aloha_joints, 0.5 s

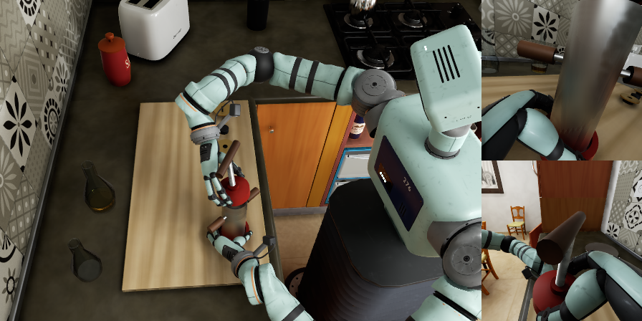R joints 79 55 -49 91 151 -80 31, 466 -56 1125, -57 40 -72, 57 82 0, 63, tips 13 4 105, 18 79 106, 3 80 105. L joints 52 38 -50 102 87 -41 60, 468 -49 946, -35 -76 -54, -91 42 0, 71, tips 13 6 105, 19 -78 106, 4 -79 106. Torso joints 245. Base. Camera 594 449 1868, -17 -60 -78, -97 22 4
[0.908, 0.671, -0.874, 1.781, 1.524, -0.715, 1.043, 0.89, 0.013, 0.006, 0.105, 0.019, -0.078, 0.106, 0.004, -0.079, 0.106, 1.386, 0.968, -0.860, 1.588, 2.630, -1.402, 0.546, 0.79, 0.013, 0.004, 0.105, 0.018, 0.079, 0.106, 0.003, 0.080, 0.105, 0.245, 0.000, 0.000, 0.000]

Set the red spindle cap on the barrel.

[0.906, 0.670, -0.875, 1.778, 1.526, -0.715, 1.038, 0.70, 0.014, -0.036, 0.104, 0.017, -0.048, 0.102, 0.002, -0.063, 0.104, 1.399, 0.968, -0.872, 1.617, 2.574, -1.392, 0.546, 0.60, 0.013, 0.033, 0.101, 0.017, 0.063, 0.107, 0.004, 0.068, 0.104, 0.245, 0.000, 0.000, 0.000]
